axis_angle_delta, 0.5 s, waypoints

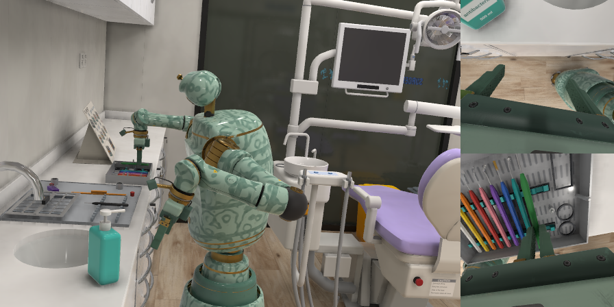R 320 -569 59, -1 0 -100, -13 -99 0, 9. L 304 444 82, 32 -12 -94, -34 -94 0, 110. Base. Camera 450 1788 600, -23 -95 -19, -97 21 9

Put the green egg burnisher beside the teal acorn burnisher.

right position: 0.0 0.0 -2.3; rotation: 0.85 -0.22 -0.48 0.4; gripper: 0.0
left position: 0.0 0.1 -0.1; rotation: 0.17 0.07 -0.98 0.6
base: 0.0 0.0 0.0
